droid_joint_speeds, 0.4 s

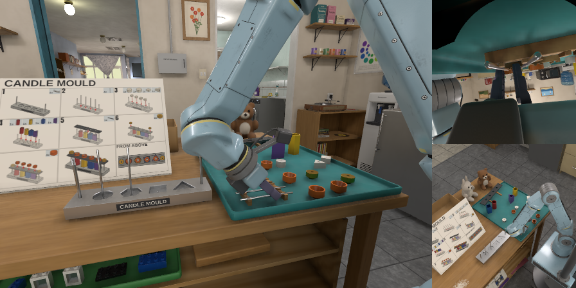R joints -24 22 24 131 -63 86 -40, 325 117 26, -1 -71 -70, 100 -1 0, 14. Torso joints 349. Base. Camera -26 321 232, 94 -23 -25, -24 -97 -1

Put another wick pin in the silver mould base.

[0.00, 0.01, 0.00, 0.00, 0.00, -0.01, 0.02, 0.81, 0.000, 0.000, 0.000, 0.000]
